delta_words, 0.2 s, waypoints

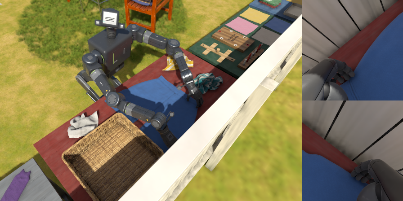R 144 1150 542, 0 100 0, 72 0 -69, 71, tips 15 4 125, 21 90 126, 4 90 125, -12 90 122, -27 92 108. L 320 1149 875, 0 100 1, -72 0 69, 68, tips 15 -6 125, 21 -88 125, 4 -89 125, -12 -89 122, -28 -91 109. Base. Camera 1951, 1 79 61, 100 -2 0

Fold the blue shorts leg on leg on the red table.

R down 4 close 1t501501499i500501499m500500500r500500500l500501500 L down 4 open 1t500500500i500500500r500500500l500500500 B500500500
